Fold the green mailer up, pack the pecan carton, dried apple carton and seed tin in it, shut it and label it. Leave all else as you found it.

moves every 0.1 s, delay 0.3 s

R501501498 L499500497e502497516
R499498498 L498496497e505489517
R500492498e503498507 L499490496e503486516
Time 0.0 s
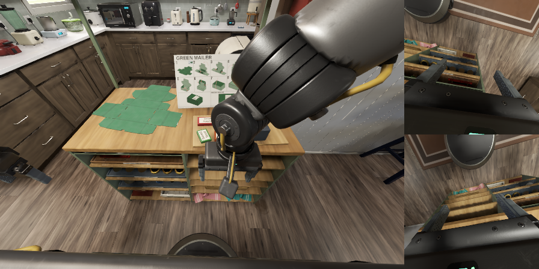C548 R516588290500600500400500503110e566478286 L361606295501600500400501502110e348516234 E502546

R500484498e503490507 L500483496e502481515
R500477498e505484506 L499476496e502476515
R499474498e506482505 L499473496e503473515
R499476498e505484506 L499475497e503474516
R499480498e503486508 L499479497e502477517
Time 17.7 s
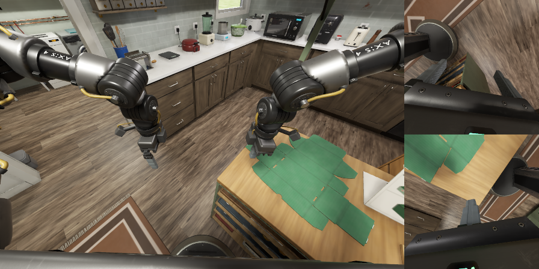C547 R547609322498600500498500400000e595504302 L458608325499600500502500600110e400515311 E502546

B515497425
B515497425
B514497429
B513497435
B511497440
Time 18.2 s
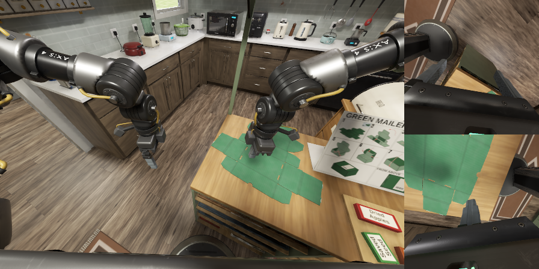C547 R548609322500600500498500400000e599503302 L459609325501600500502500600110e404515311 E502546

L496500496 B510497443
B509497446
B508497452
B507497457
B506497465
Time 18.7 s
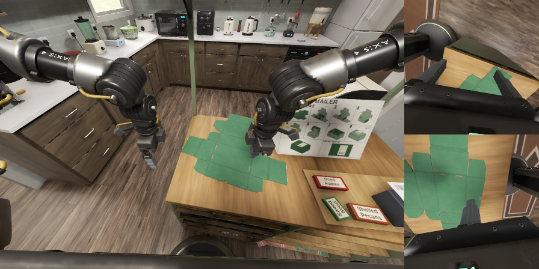C547 R548609322500600500498500400000e599503302 L458609325500600500502500600110e403515311 E502546

B505497472
R497500498 L498501497 B503497479
B502497486
L500501497
R499500498 L500500497
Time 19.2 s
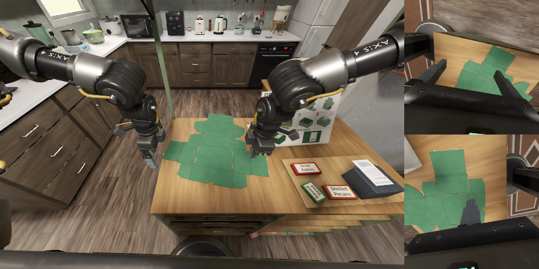C548 R548609322499600500498500400000e597503302 L458609324500600500502500600110e402515310 E502546

hold
hold
hold
hold
hold
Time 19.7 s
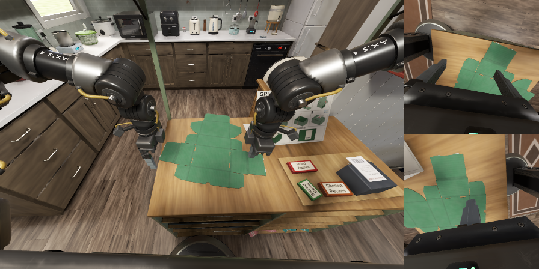C548 R548609322499600500498500400000e597503302 L458609324500600500502500600110e402515310 E502546

hold
hold
R500500498 L499501498 B500500500 E497500
E482503
E460507
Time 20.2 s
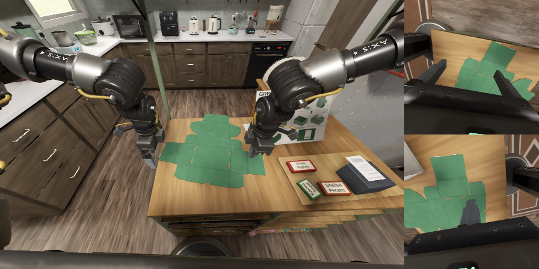C548 R547609322499600500498500400000e597503302 L458609324500600500502500600110e402515310 E502546

L501500498 E446509
E453508
hold
hold
R500501498
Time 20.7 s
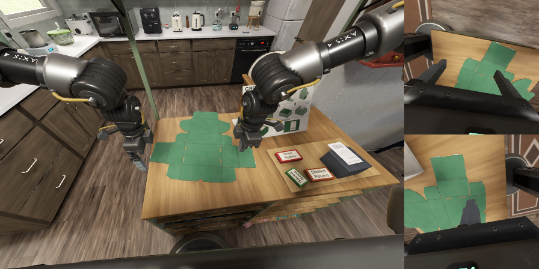C549 R536608327499600500511500401000e587503314 L446609318500600500489500599110e392515297 E494548

hold
hold
hold
R500503501 L501502501500500500479
R501515517503502500500e499526515 L502512517500501500500
R502528534506503501500e498540521 L503523535500503500460
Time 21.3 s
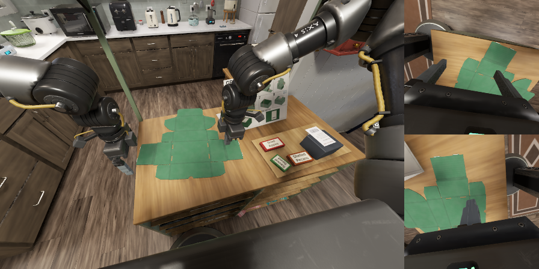C550 R526608331500600499521500402000e579503322 L437608313500600500480500598110e386514286 E489549

R503536544506504501500 L503530545500503500461
R503537546507505501500e495544519 L503531547500503500460
R502535543507505501500e494543517 L502529545501504500470
R502534542508504501500 L502528543502504500463
R502534543508504500500e489541513 L502528543501503500500
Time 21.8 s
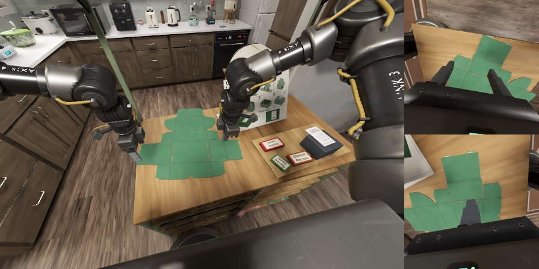C550 R526620345499600506516506401000e579514327 L438618328500600499483501599071e390521292 E489549

R503536541507504500500e490547512 L502529544501503500473
R503540532506503501500e493552510 L502530545501503501500
R502540520504502501500e492547507 L502531541501503501487
R501533508 L503534530501503500500
R500522500 L501536517501502500500
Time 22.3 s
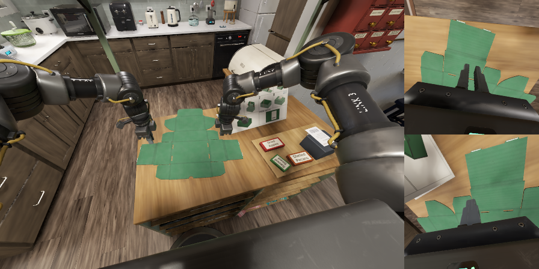C550 R527637367499599517509517402000e578534335 L439632350501600499489501599013e405534303 E489549

R499514497 L499531505
R499509498 L499523498e520535503
R500506498 L500515496e517529502
L500512495e517523501
R500506498500500500500 Le517519502
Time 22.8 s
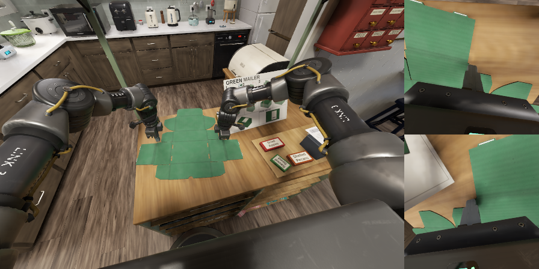C550 R527651372498598520507520402000e577547336 L439649365500600499493501600000e420549309 E489549

L499509495
hold
hold
R500503498 L499505495
R500500499 L499501496
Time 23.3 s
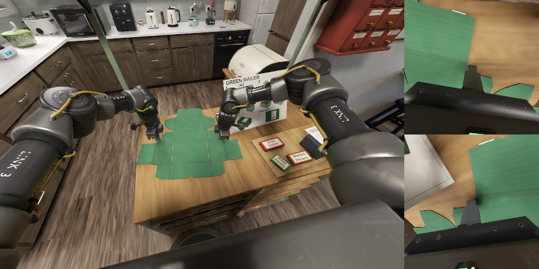C550 R527651373498598522507522403000e577548337 L439651366500600500493500600000e420554310 E489549

R502497502 L497498498
R503492505 L496493500
R503481502 L497482499
R501474498 L499476495
R499488494 L501491490
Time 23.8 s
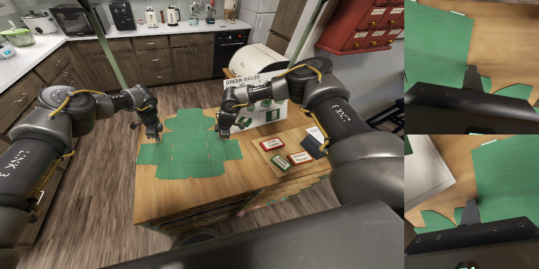C550 R528650373498598521507521402000e578547336 L439650366500600500493500600000e420553309 E489549

R497509491 L503512488
R498520494e486515503 L502523491
R499520498 L500522495
R500516499 L500516495
R501510497 L500510493
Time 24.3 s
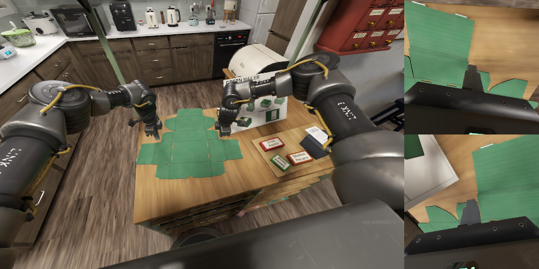C550 R527646372498598521507521402000e579544336 L439647366500600500493500600000e418550309 E489549

R501505497 L499506493
hold
hold
R501503497 L499504494
R500501496499501499500 L498502493
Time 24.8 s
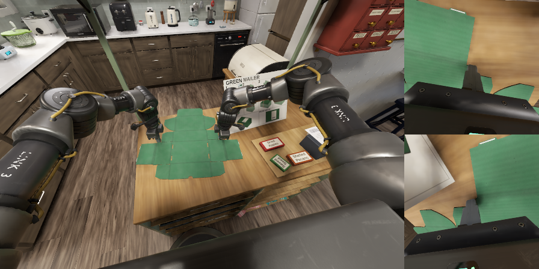C550 R527651373498598521507521403000e577547336 L439652366500600501493499600000e420555310 E489549

R497501494499500499500 L495502490
R493501491 L492502484499499500500
R488501486500497500500 L487501476500497500500
R485501483500496500500 L485501471500496500500
R486501482500496500500 L487501468500496500500
R490502482500496500500 L492501469499496500500
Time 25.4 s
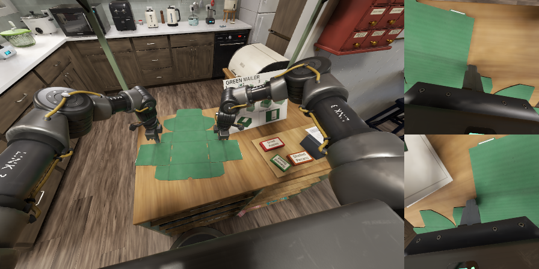C550 R526651371498598521507521402000e576547336 L438651364500600500492500600000e416554308 E489549

R495501485500496500500 L497501474499496500500
R498501489 L500501481
R500501494 L500501489500499500500
hold
hold
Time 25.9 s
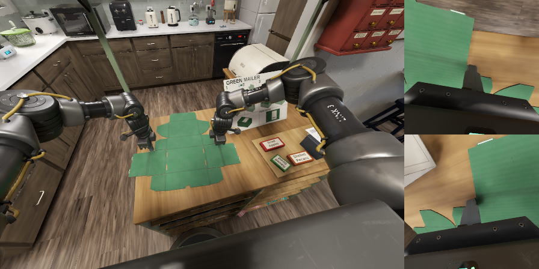C550 R520651363497598521514521403000e574547337 L433651350500600500485500599000e400552303 E489549

R502500504 L497500502
R504498508500499500500 L494497506e514501507
R503488506 L496487504e512493505
R499479500499500500527 L501476499
R483482495496500501500 L507470489499499500500
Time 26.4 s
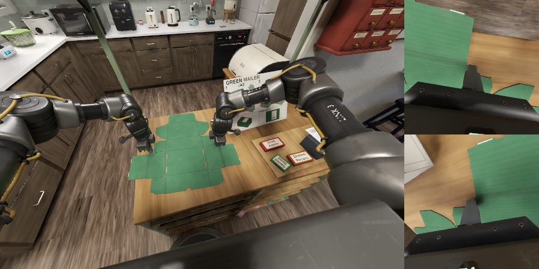C550 R520651363497598521515521403000e574547337 L433651349500600501484500599000e398552303 E489549

R468492492493500503540e470501502 L513472478498498500500
R460498491491500504540 L520484469497498500500
R458499492491500504540 L527497461496497500500
R458499491490499504540 L532504457496497500500e511506506
R462501490491499504540 L533504457496497500500e514505507
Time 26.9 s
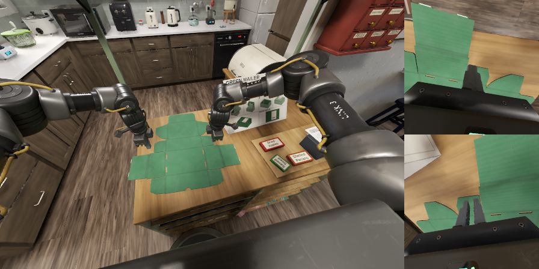C550 R514644364494599515515516402018e570543337 L434640347500600500483500599000e397544302 E489549

R473511492494500504529 L532503457496497500500e519499508
R484523494496500502500 L532504456496497500500e518501508
R494522497 L532504457496497500500e518506508
R499515498 L532504457495497500500e520511508
R501508499 L531503457496497500500e520511508
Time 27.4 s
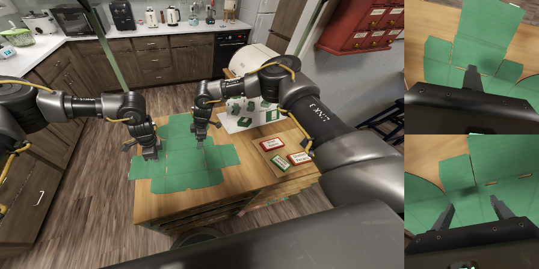C550 R494645360487599499515501401089e556547336 L450639326501600494478506597000e400543303 E489549

R502509498 L532504457496497499500e522512507
R502510498 L532505458496497499500
L529506461496497500500
L520515473497498500500
L511522486
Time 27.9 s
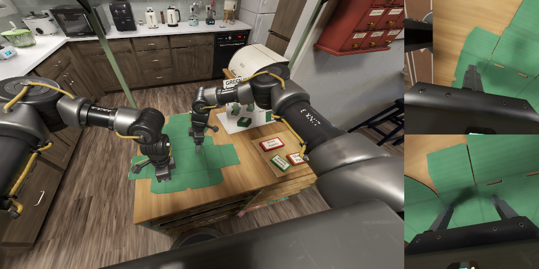C550 R492651360487599498516500401090e552552337 L466641304502599487472513595000e411547308 E489549

L504518494
R501510497500500500500
hold
hold
hold
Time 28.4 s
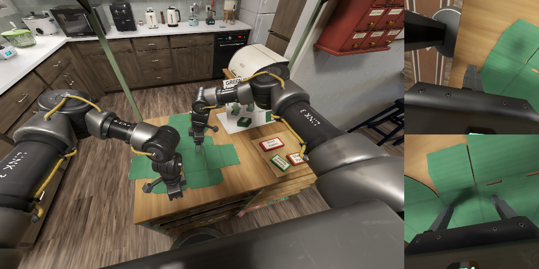C550 R492651360487599498516500401090e552552337 L476648292503599483469517594000e420556310 E489549

hold
L499501501
L498501502
hold
hold
hold
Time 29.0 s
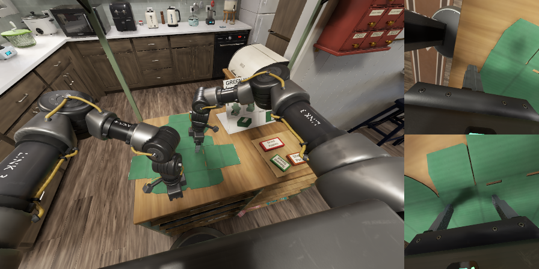C550 R492651360487599498516500401090e552552337 L475648292503599484470516594000e420556310 E489549

L502508501499499500500
L503514502
L502511504
L501504505
L500502506500499500500
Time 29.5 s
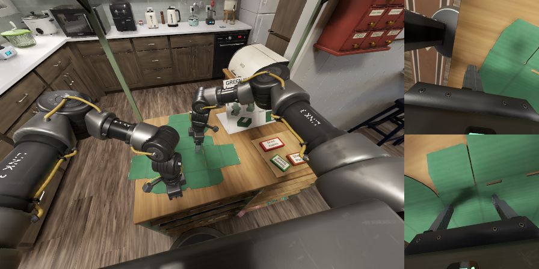C550 R492651360487599498516500401090e552552337 L475649293503599483469517594000e419557310 E489549

L500502505501499499500
L500501504503498493500
L500500502505498486500
L499499501506497483500
L499498501506497482500e449512480
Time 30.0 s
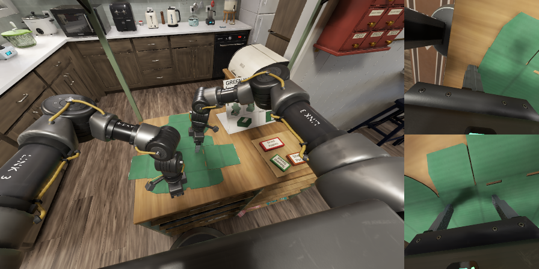C550 R492651360487599498516500401090e552552337 L476651295504598483468518593000e419559309 E489549

L501498501506496482500
L501498501506497483500
L499499502504504489500
L498501501501512494500
L500501500500516496500
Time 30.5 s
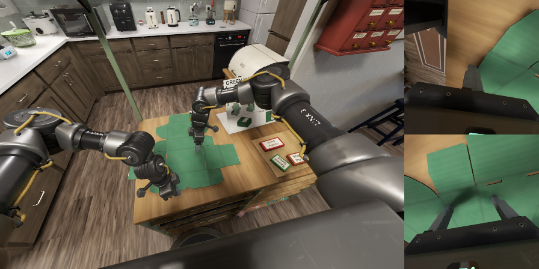C550 R492651360487599498515500401090e552552337 L476650295533594493469518593000e396565301 E489549

L500500500500515498500
L500494501502510503500
L500487504504504507500
R502510497 L500484507506501512500
L500485510507499515500
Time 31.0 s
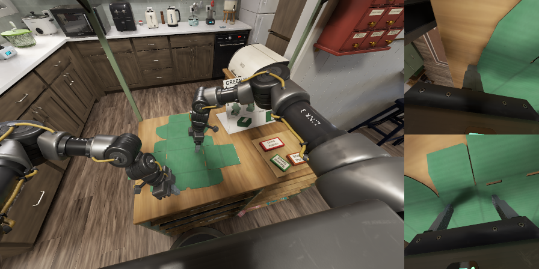C550 R492651360487599498515500401090e552552337 L475650295543589488489518598000e388568296 E489549

R502510497 L500488511507498513500
L499492508505498511500
L498494506504498510500
L499494507503498510500e524480508
L498492512501497513500e529478507
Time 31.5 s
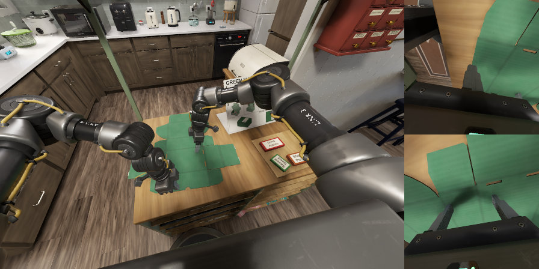C550 R491651360486599498515500401090e552552337 L475642299525597496490507599000e401554304 E489549

L497491518499496515500e531480506
L497493524499497510500
L495495530
L494500530
L494502529
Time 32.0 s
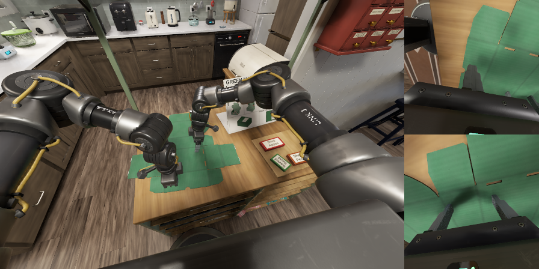C550 R491650361486599498515500401090e552551337 L473637305503600500484501599000e418542309 E489549

L496506527500500500500
L497509523
L497511519
L497511515
L498510512
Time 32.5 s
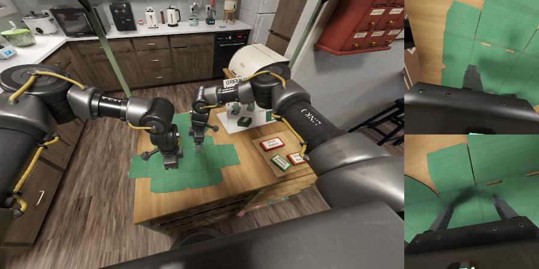C550 R492650360486599498515500401090e553552337 L471636319500600500483500599000e417541309 E489549

L499509509
L500509505
L500508501
hold
L500501499
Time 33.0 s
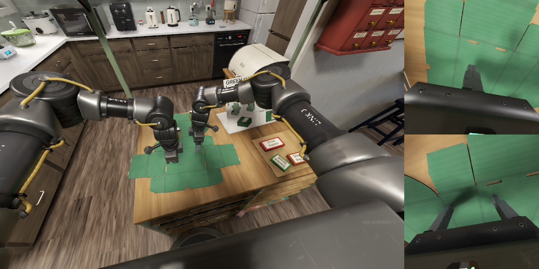C550 R492650360486599498515500401090e553552337 L470641328500600500483500599000e418545309 E489549

L501494494e502494500
L502486487e499488499
L504482477e498490499
L505483468e498493499
L506492461e499499500
